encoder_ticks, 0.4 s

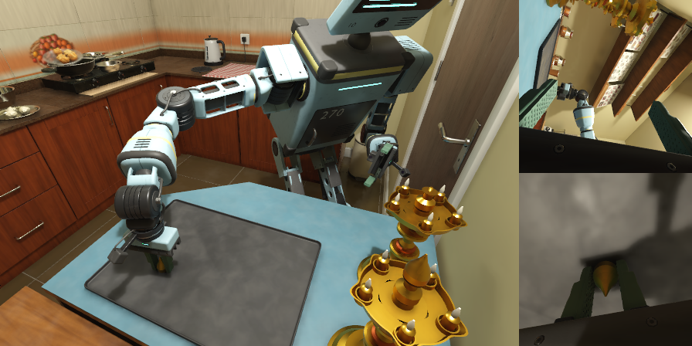R joints 82 88 -71 69 -84 73 15, 376 -708 20, 0 1 -100, -57 -83 -1, 27. L joints 10 11 -32 130 -102 23 -155, 348 -37 122, 53 -82 21, 2 26 96, 110. Torso joints 382. Base. Camera 858 -633 578, -77 31 -56, 38 93 -1
2978,3044,1245,2832,1090,2880,2214,27,2157,2171,1684,3522,893,2315,289,110,382,0,0,2048

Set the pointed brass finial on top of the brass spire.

3000,3064,1272,2854,1078,2928,2221,0,2157,2172,1684,3523,894,2315,288,110,382,0,0,2048
